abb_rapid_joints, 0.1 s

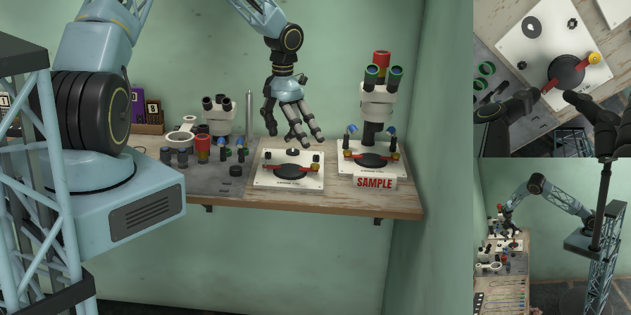R joints -38 52 -34 93 -143 -46 -99, 759 188 130, 0 0 -100, -5 -100 0, 34, tips 0 -30 176, 30 123 159, 0 27 178, -30 124 157. Torso joints 603. Base. Camera -305 -753 717, 62 66 -43, 73 -69 -1
MoveAbsJ [-37.9,51.9,-33.5,93.2,-143.4,-46.2,-98.6], vmax, fine, tool0;
g_MoveTo 34.2;
Set_thumb [0.0,-30.4,176.0];
Set_index [30.3,122.7,158.9];
Set_middle [0.0,27.2,177.8];
Set_ring [-30.3,124.5,157.2];
Set_torso [603.2];
Set_base [0.0,0.0,0.0];

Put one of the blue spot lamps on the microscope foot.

MoveAbsJ [-42.1,49.8,-32.6,94.5,-145.3,-46.4,-111.5], vmax, fine, tool0;
g_MoveTo 34.3;
Set_thumb [0.0,-30.7,175.9];
Set_index [30.3,124.5,157.2];
Set_middle [0.0,27.3,177.6];
Set_ring [-30.3,124.1,157.8];
Set_base [0.2,0.0,0.0];
